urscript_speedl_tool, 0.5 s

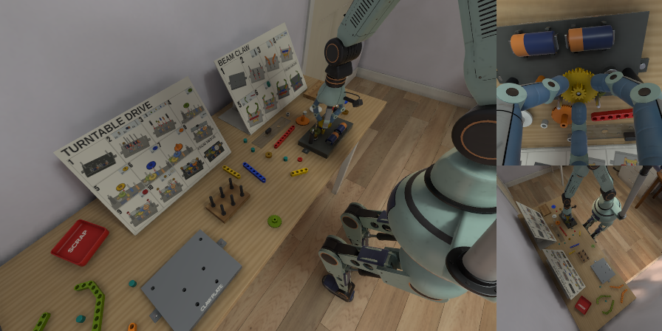R 244 553 668, 0 100 0, -97 0 -25, 29, tips 0 -21 146, 21 11 146, -20 11 146. Base. Camera 1355, -5 76 65, 100 6 0

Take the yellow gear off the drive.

speedl(in_tool([-0.053, -0.094, -0.078, 0.00, -0.01, -0.23]), a=5)
rq_move(229)
set_thumb([0.000, 0.000, 0.000])
set_index([0.000, 0.000, 0.000])
set_middle([0.000, 0.000, 0.000])
set_base([0.000, 0.000, 0.000])
